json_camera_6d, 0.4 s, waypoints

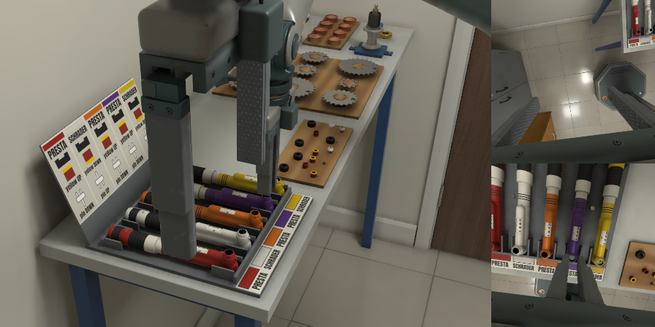R 37 35 1116, -1 85 52, 38 -48 79, 15. L -22 22 515, 0 85 53, 38 -49 79, 128. Base. Camera 1542, 1 -85 -53
{"right": {"position": [0.037, 0.035, 1.116], "rotation": [-0.927, -0.206, 0.315, 0.376, -0.483, 0.791], "gripper": 0.015}, "left": {"position": [-0.022, 0.022, 0.515], "rotation": [-0.924, -0.205, 0.322, 0.382, -0.487, 0.785], "gripper": 0.128}, "base": [0.000, 0.000, 0.000]}

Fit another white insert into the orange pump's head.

{"right": {"position": [0.117, -0.035, 1.214], "rotation": [-0.926, -0.206, 0.315, 0.377, -0.483, 0.791], "gripper": 0.015}, "left": {"position": [-0.021, 0.021, 0.515], "rotation": [-0.924, -0.206, 0.321, 0.382, -0.486, 0.786], "gripper": 0.128}, "base": [0.000, 0.000, 0.000]}
